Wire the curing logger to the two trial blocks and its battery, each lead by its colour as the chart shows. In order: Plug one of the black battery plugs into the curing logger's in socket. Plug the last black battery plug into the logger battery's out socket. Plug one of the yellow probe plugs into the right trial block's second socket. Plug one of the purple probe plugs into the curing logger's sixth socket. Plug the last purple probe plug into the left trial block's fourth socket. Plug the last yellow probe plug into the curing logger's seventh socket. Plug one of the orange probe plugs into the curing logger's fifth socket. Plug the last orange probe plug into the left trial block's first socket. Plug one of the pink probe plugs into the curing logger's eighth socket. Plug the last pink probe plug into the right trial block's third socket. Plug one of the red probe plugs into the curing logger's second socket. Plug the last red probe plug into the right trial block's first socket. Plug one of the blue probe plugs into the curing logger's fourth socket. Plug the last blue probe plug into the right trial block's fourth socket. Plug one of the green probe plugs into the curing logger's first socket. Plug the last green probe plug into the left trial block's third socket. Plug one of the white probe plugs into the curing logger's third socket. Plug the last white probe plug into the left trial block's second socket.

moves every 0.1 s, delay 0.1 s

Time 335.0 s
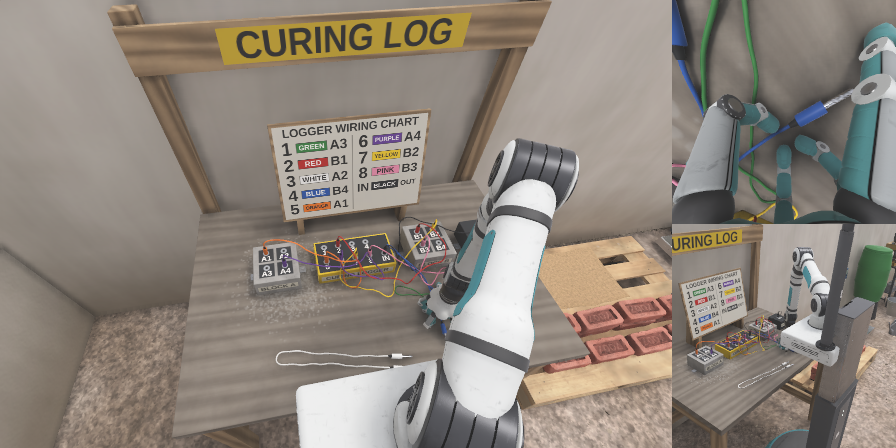C549 R582742359500600500400500493029t500477632i612463630m513518632r487518632l389464631e575579342

Rl496499496
hold
Rt500501500
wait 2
R502496490500501500500
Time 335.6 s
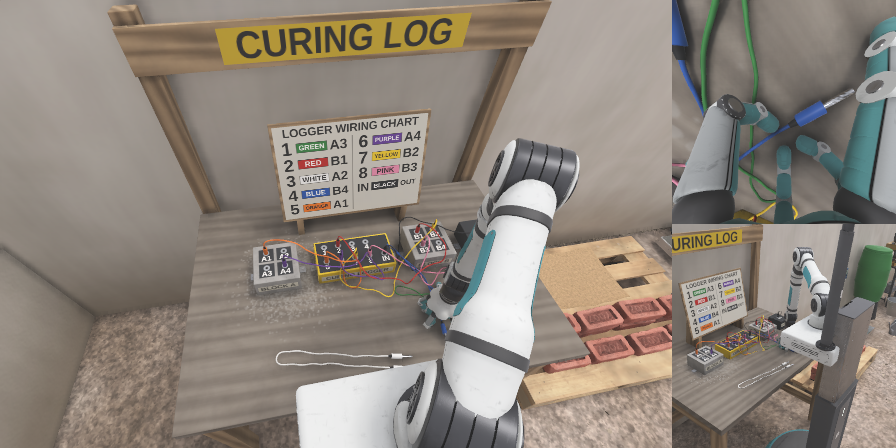C549 R582742359500600500400500493030t500477633i613463629m513518633r487518633l389464631e575579342

R504493480500503500500t500502500m499499500r501499500l498499498
R506496476499502501500t500502499i499501501m499499499r501498499l499499499
R506500478t500501500m499499500r501499500l498499498
R503504486499500501500
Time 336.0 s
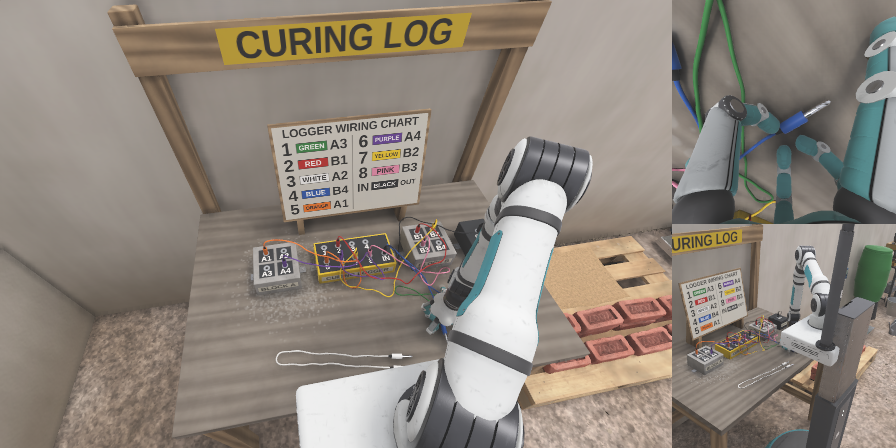C549 R584740353499600499400499496028t500479632i613463629m513518632r487518633l389464631e578577340

R500505495499500501500t500502499i499500501m499498499r501498499l500500499
R500504499t500501500i501499499m499499500r501499500l500500499
R500503499i501499500
Rt500503499i498501502m498498499r502498499l501500501
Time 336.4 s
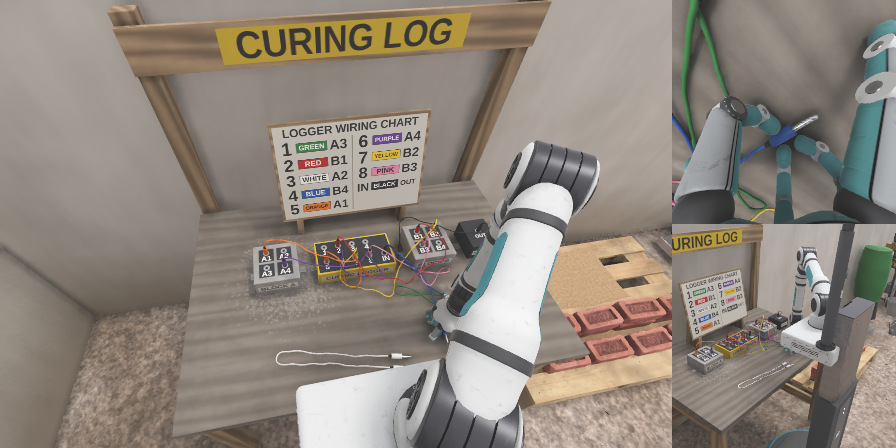C549 R585742349498600499400498495025t500480632i612464630m512517632r488516632l388464630e580578340

Rt500500501i500500501m501500500r500499500l499499499
Rt500502499i499500501m499498499r501498499l500499500
Rt500500501i502499498m500500501r500500501l499499499
Rt500504501m497497501r502497501
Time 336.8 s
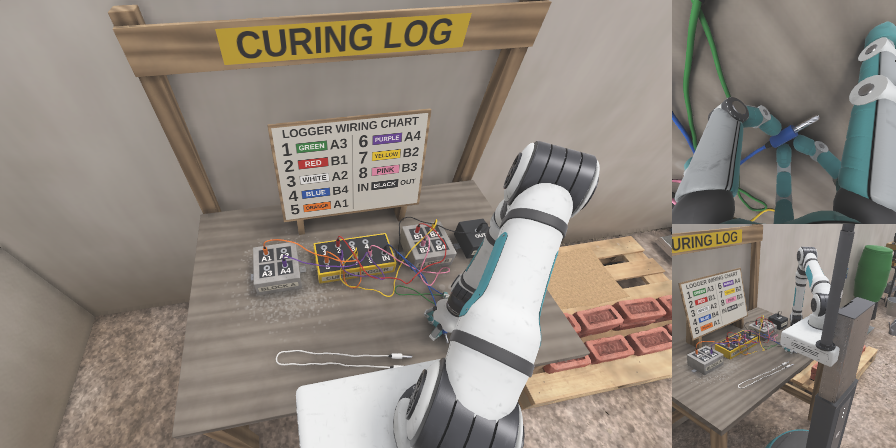C549 R585742350499600499400499495022t500481632i611464631m512516632r489515632l387464630e580579340

Rt500504501r503497501
Rt500505500m497496500r503496500
Rt500505500m497495500r503496500
Rt500500499m500499499r500499499
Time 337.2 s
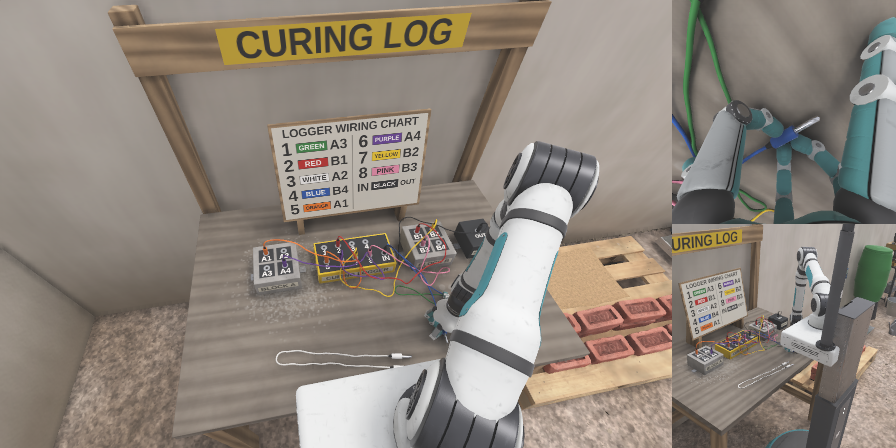C549 R585742350499600499400499495015t500485633i613463629m509513633r491513633l386463629e580579340

Rt500503498i499501501m498497498r502497498l502500501
Rt500507496i496501503m497495496r504494496l505501504
Rt500509495i493502506m496493495r505493495l506502505
Rt500508495i494502505
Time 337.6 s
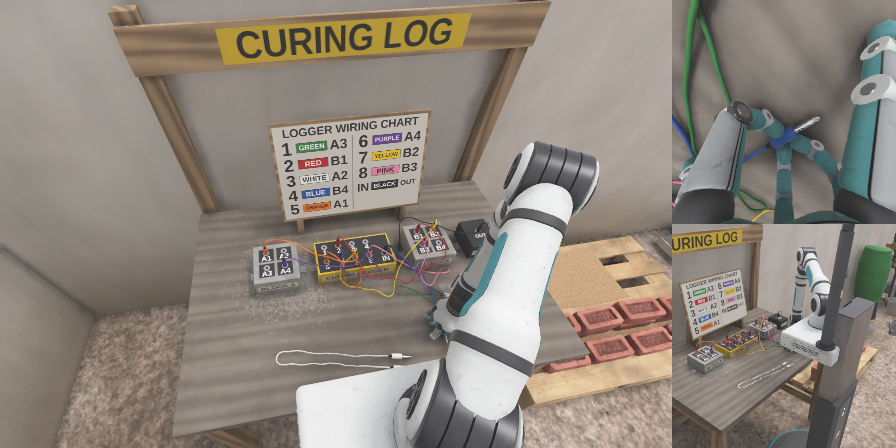C549 R585742350498600499400498495013t500486633i611464631m508512633r492512633l386463628e580579340

Ri494502505
Ri494502505
Ri494502505
hold
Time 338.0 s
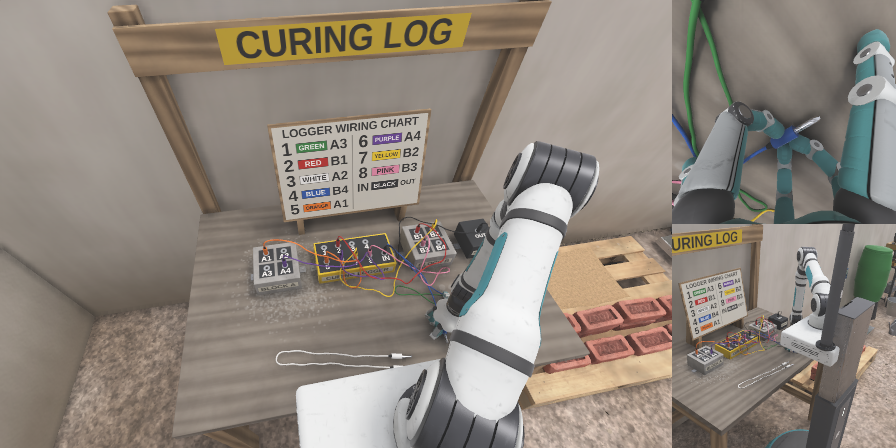C549 R585742350499600499400499495012t500487633i606465635m508512633r493512633l387464629e580579340

R499494498
R499481498
R500466499499504500500i496502503l506502505
R500452499499509500500l506502505
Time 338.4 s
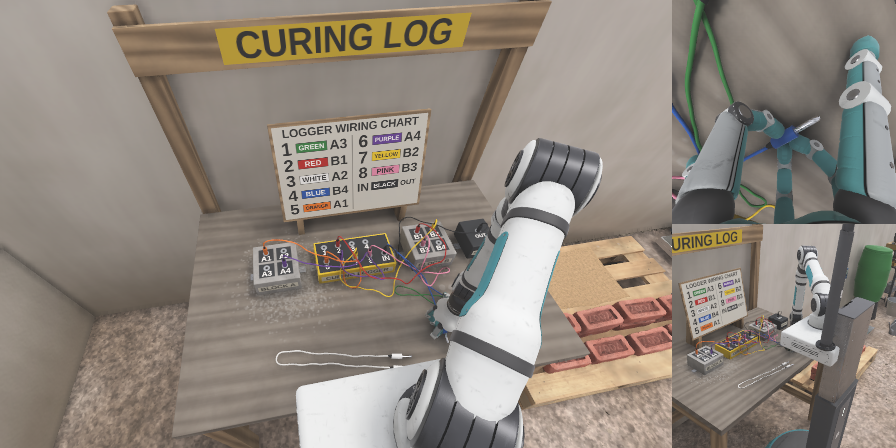C549 R584739349498600498400498496012t500487633i602467639m508512633r493512633l391465632e579575338

R504446506500516499500l506502505
R511447517500523499500i499500500l506502504
R517459527501526497500i499500501l507502504
R522478533503525494500i498501501l507502504
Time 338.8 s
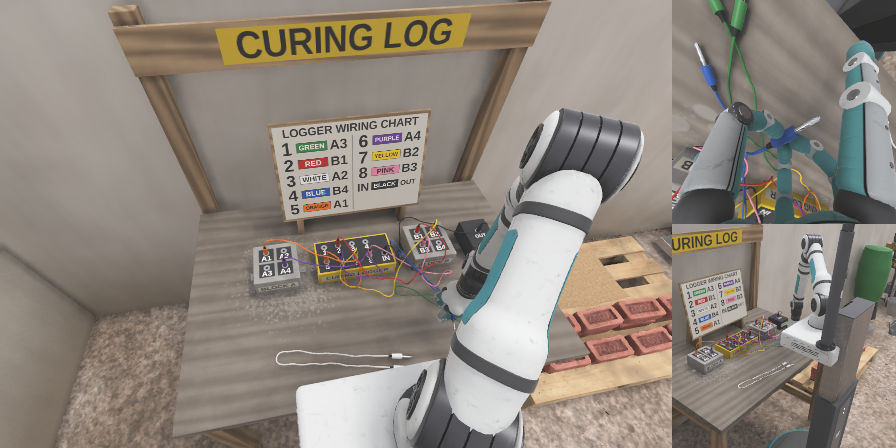C549 R586720351499600498401499514012t500487633i599468640m508512633r493512633l397467637e573557327

R522492535504524491500i497501502l507502504
R520498533505522491500
R519499531505521491500i498501501l505501503
R518499528506520490500l505501503
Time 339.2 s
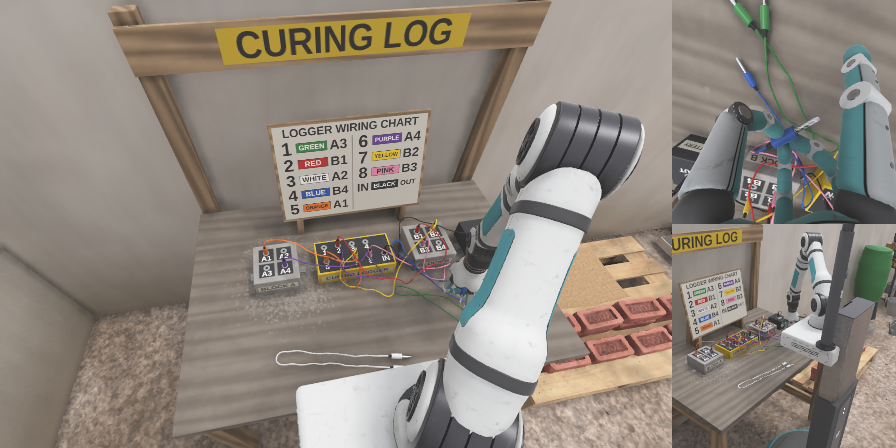C549 R596711367510599502415508552012t500487633i596469642m508512633r493512633l405470642e570557328

R517498527508519490500
R517498527509519490500i498500501
R519498529509519490500
R520499532510519490500
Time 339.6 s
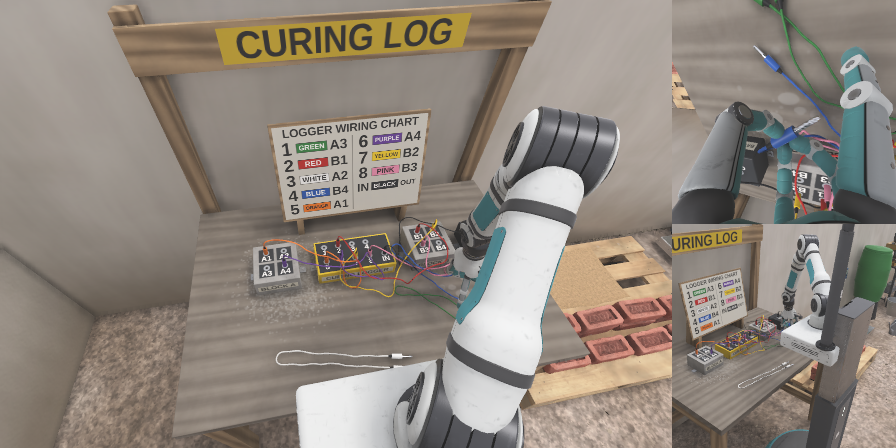C549 R605711380526596507435512575012t500487633i595469643m508511633r493512633l410470645e569561332

R524499539512521489500
R527500547514522488500
R521505549513518490500
R512511545510512493500
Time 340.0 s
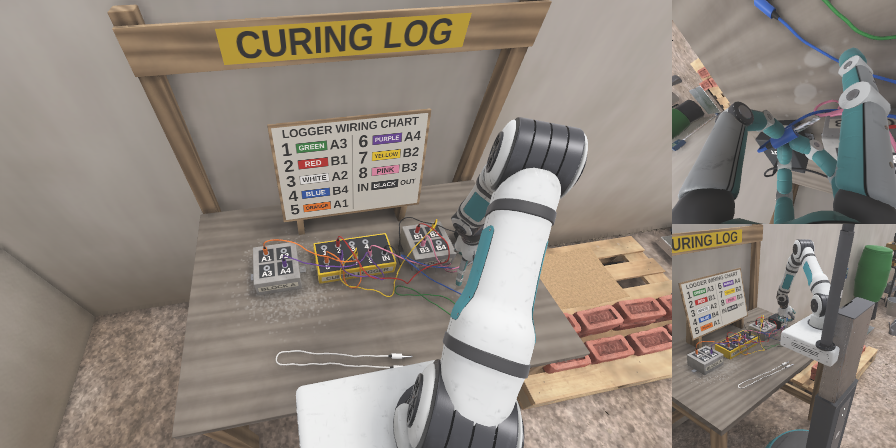C549 R616711398544589512463506593012t500487633i593469644m508511633r493512633l410471645e568569339

R503515535506506496500
R497518523
R494519512
R495517504500500500500
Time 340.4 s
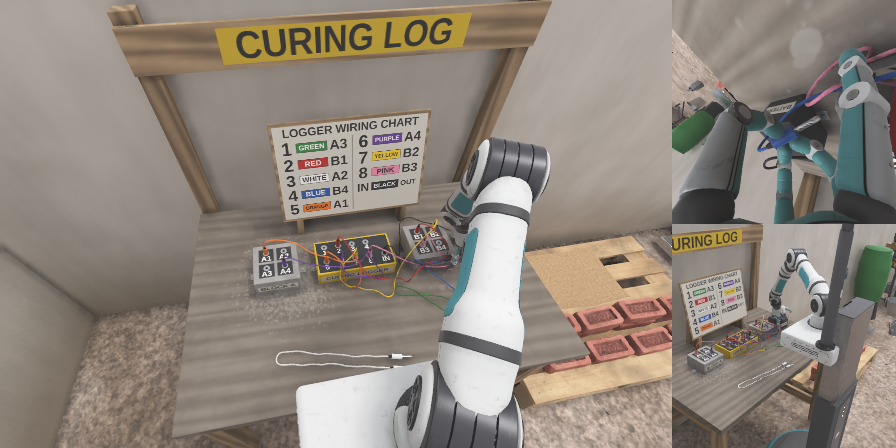C549 R619717412551585514474500597012t500487633i593469644m508511633r493512633l410471645e567582347

R494508499500500502500
R491500497500500504500
R491493496498500507500
R492491496497500511500
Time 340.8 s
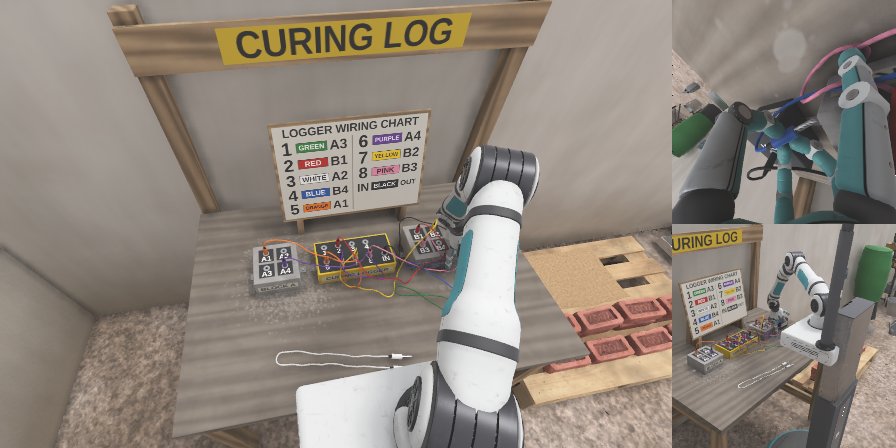C549 R615722414549586514474499597012t500487633i593469644m508511633r493512633l410471645e567585348

R493491497496500514500
R493491497496500516500
R492492497496500516500
R492493497496500516500
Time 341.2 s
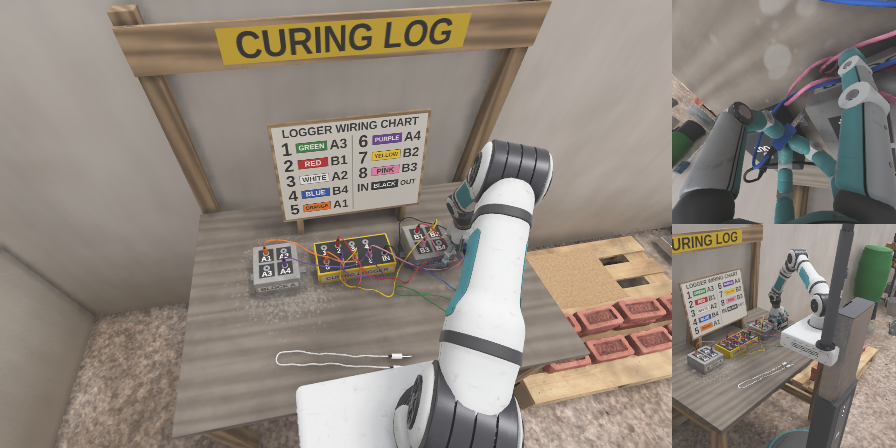C549 R612719413531595509474500597011t500487633i593469644m507512633r494512632l410471645e569582346

R492495497496500514500
R494495498497500511500
R496489498499500506500
R499480498
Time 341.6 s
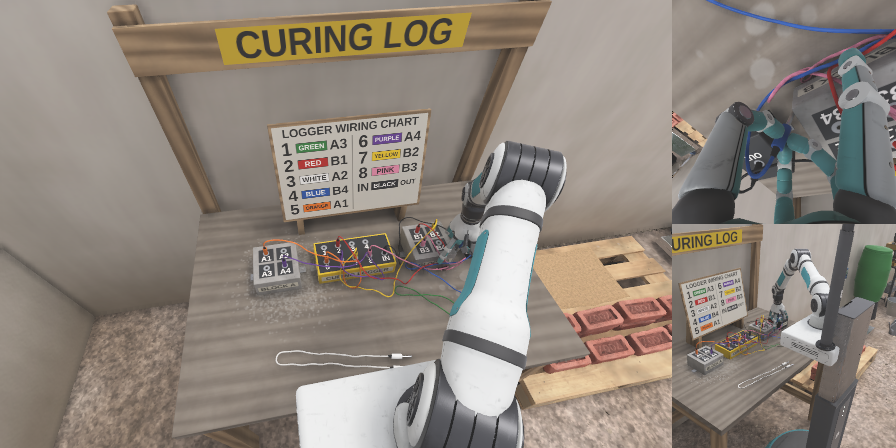C549 R608717412512599504474500597009t500487633i593469644m507509631r493511632l410471645e573582344

R500468499500503501500
R500460499499506501500t500505496i499501500m498499499r502496497l501501500
R491459501499509500500
R477463503499511499500i499501500r503495497
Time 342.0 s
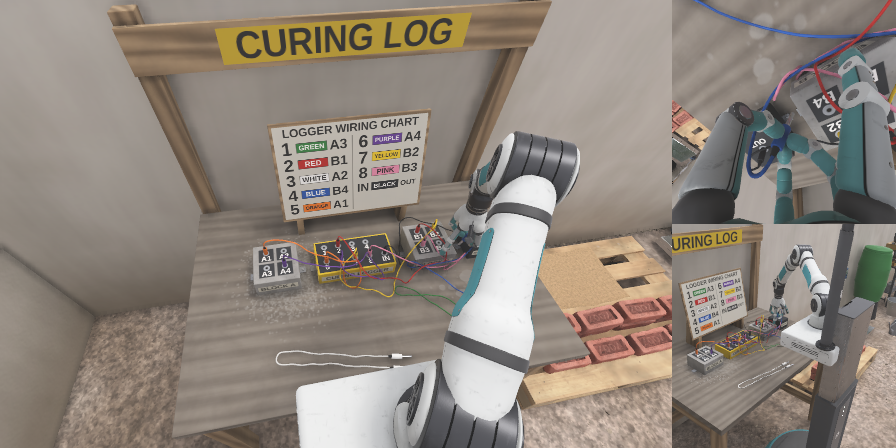C549 R608705412509600503479499598009t500487633i593470644m507508631r493511632l411471645e572574341

R461476504499513499500i497501501
R451490505499515499500t500506496r504494496
R447498505499517499500t500507495m498497498r504494495
R447499506499517499500
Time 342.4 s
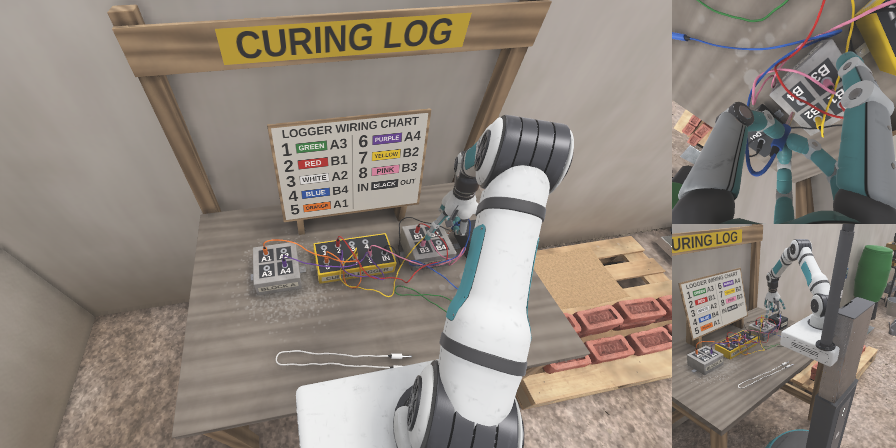C549 R593694414511599499498501600009t500487633i590471645m507509631r492511633l412472645e563567340

R447499505499517499500
R447500505500518499500
R447500506500518499500
R447499506499518499500
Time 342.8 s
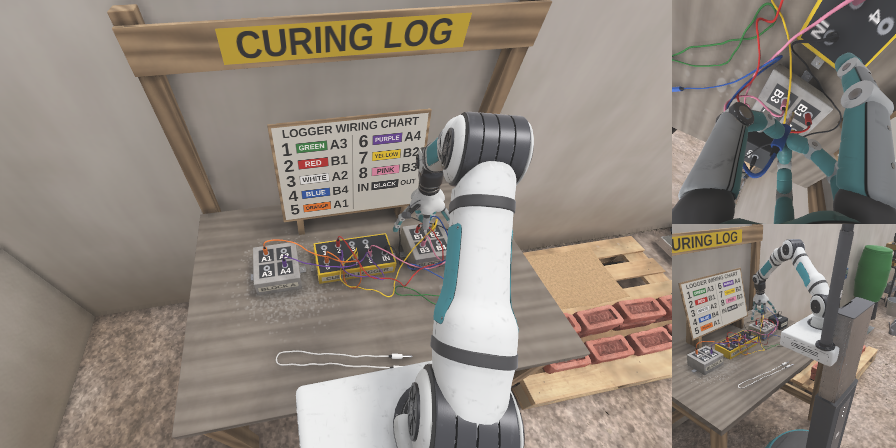C549 R570694417513599495525501597009t500487633i589471645m507508631r493511633l411472645e551567342

R447499505499517498500
R447499505500516498500
R448503505500515498500
R451508505500514498500
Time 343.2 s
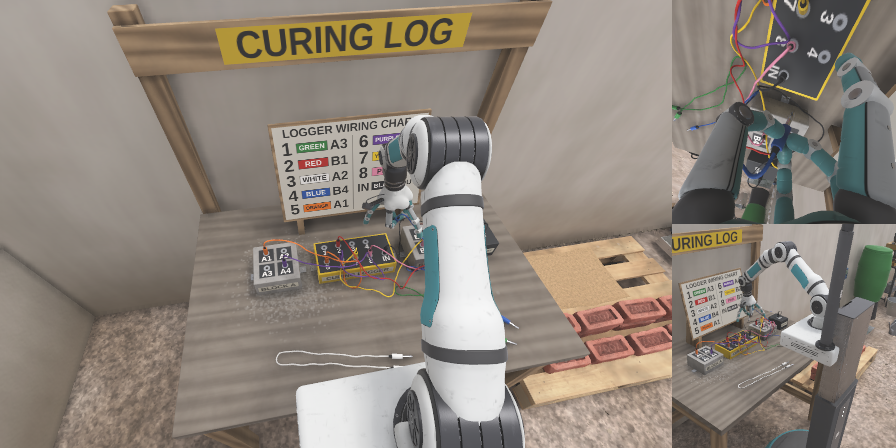C549 R547694420514599491549501587009t500487633i589471645m507508631r493511633l411472645e540570345

R466521504500512499500
R484535501500510499500
R496537499500507500500
R500530500501504500500r503494496
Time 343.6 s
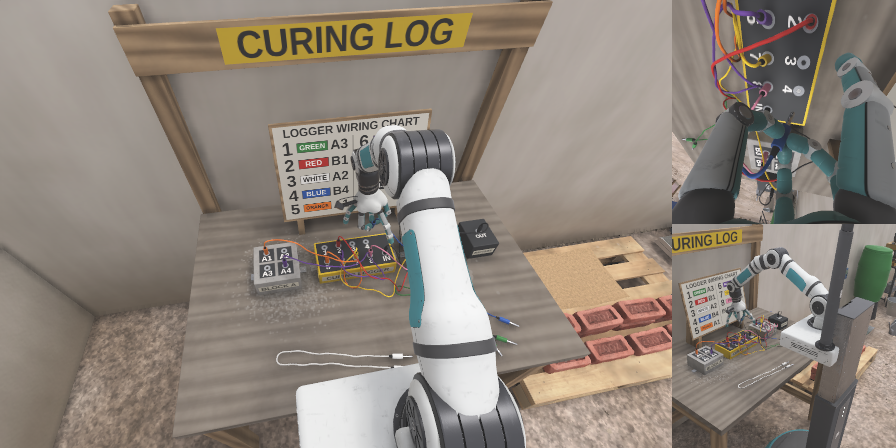C549 R532704422515598488564500577009t500487633i589471645m507508631r493511633l411472645e532579349

R502518499t500506496m498498499
R501507499t500505496r503495497
hold
R501499499
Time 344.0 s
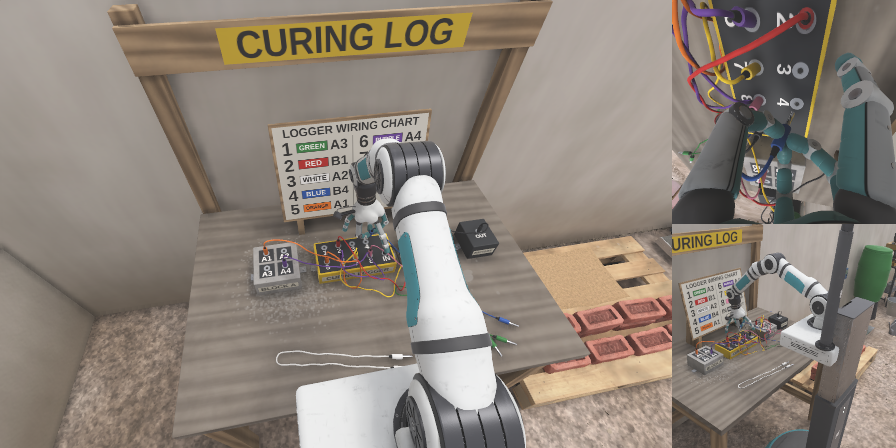C549 R531713422515598488567499574009t500487633i589471645m507508631r492511633l411472645e532586352

hold
hold
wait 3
R502499500
hold
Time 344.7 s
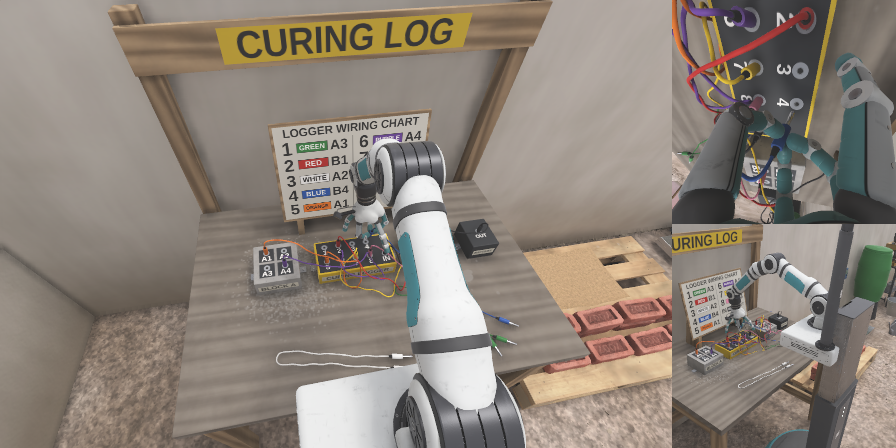C549 R531713422515598488567499574009t500487633i589471645m507508631r492512633l411472645e532585352

hold
hold
R497506500
R494512501
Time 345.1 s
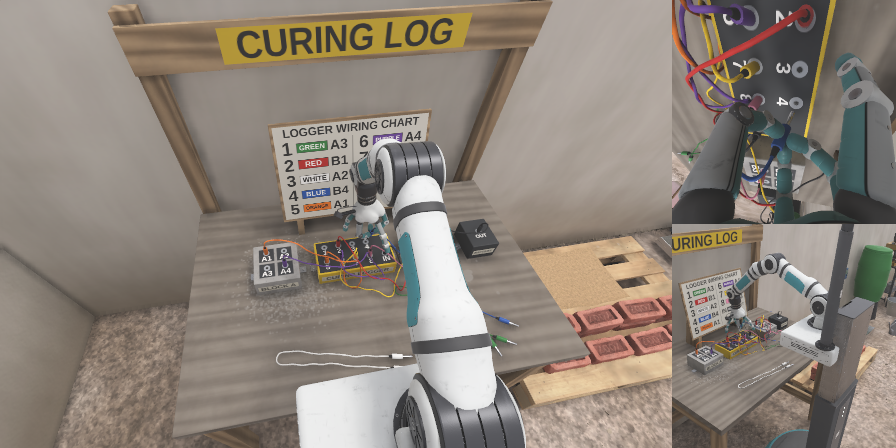C549 R532713422515598488567499574009t500487633i589471645m507508631r492512633l411472645e532586352

R497512501
R503508500
R505505499
R504504499
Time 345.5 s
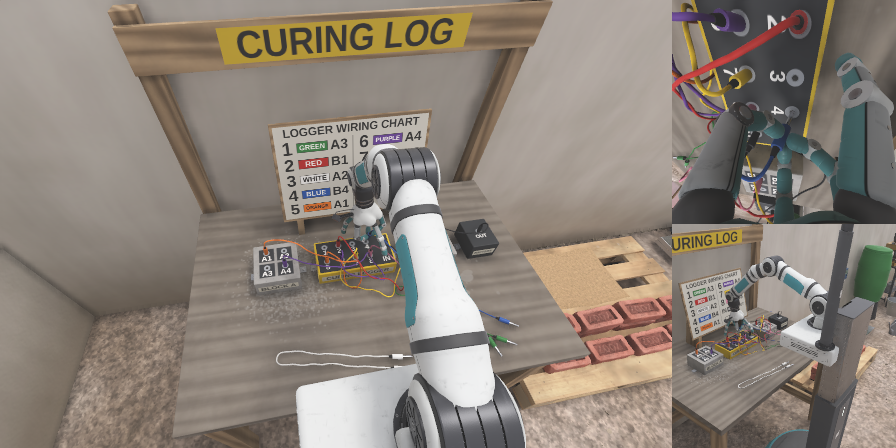C549 R531718423515598488567499574009t500487633i589471645m507508631r492512633l411472645e531590353

R502503500
R500502501501500501500
R497502502502500502500
R496502503503500503500t500507495m498497497r504493495
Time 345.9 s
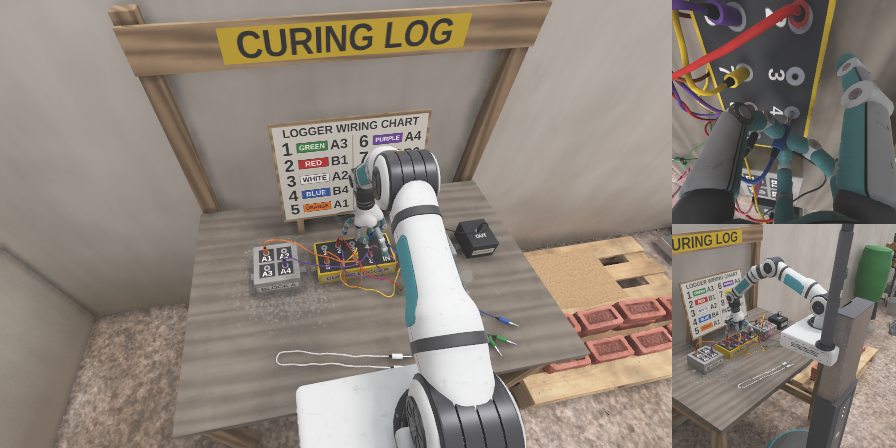C549 R531719423514598488567499575010t500487633i589471645m507509631r493512634l411472645e532591354

R496502503503500503500t500508495m497497497
R498503502502500503500
R499502501
hold
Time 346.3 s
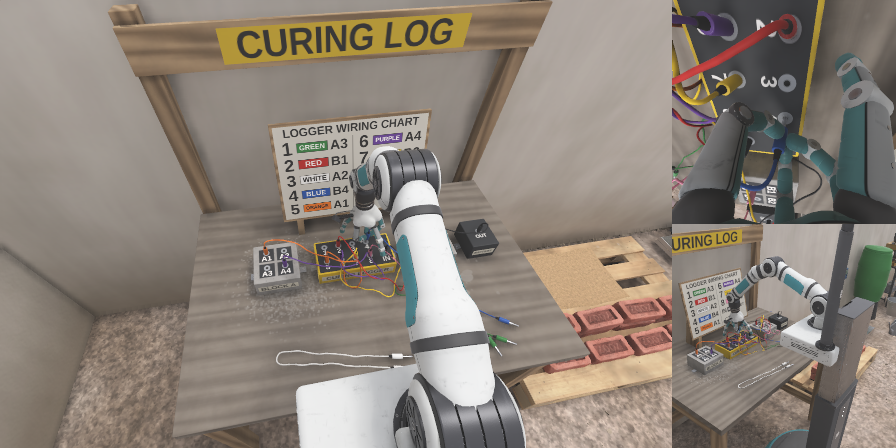C549 R529720425510599492567499574008t500487633i589471645m506508631r493512633l411472645e532591354

hold
hold
R502503499502500501500
R502505499503500503500t500511491i502499499m496495495r505490492l498499499
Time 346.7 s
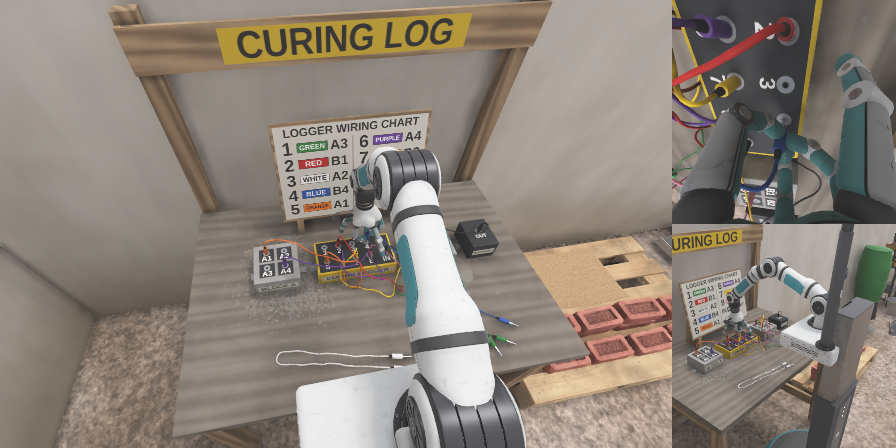C549 R529720425510599492567500574008t500487633i589471645m506508631r493512633l411472645e532591354

R502506499503500504500t500514488m494492492r507487489
R502506498503500503500i501500500
R502504498502500502500t500510491i506498497m496496495r505490492l494498497
R503501498502500502500t500501497i515495491m501503500r500497497l488496493
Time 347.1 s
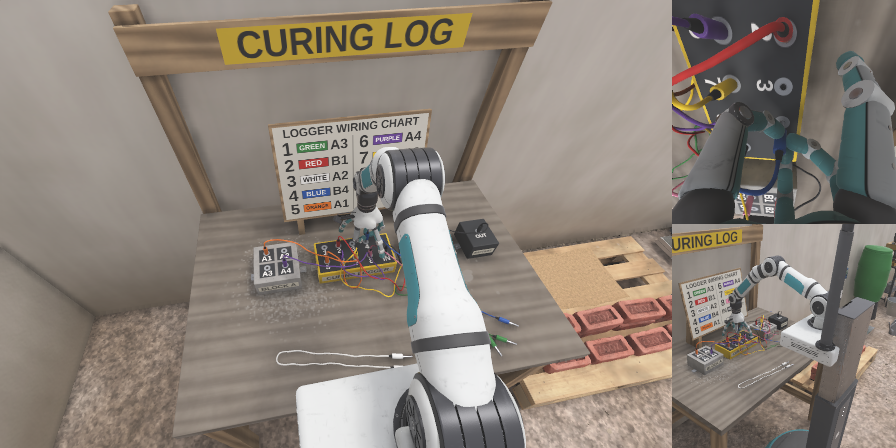C549 R529722425505600496567499574008t500487633i591470644m507507630r493512633l409471644e533589354

R503494497502500502500t500495500i517495489m504507503r496502500l483494489
R503487497502500502500t500494500i514495490m505509503r495503500
R502481498502500503500i510497492m504507503r495504501l490497492
R501483498502500502500m502503501r498502501l493498494
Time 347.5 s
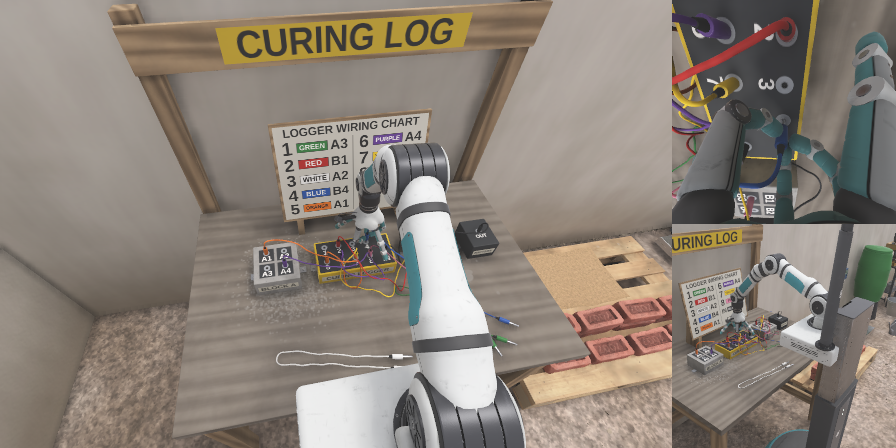C549 R529720424503600499567499574017t500483632i607465634m509512632r491513632l394465635e534586352

R501490499501500501500
R500496499t500501500
hold
Rm499499500r502498500
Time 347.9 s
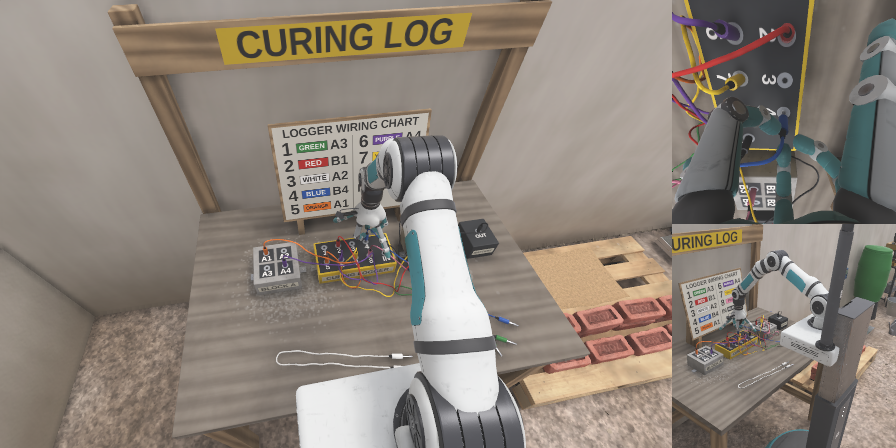C549 R529715424501600500567499574022t500481632i612464630m511515633r489515633l387463629e535582351

R501499499t500504500m497496500r503496500
Rt500505500r503496500
Rt500505500m497496500r503496499
Rt500505500m497496499r504495499
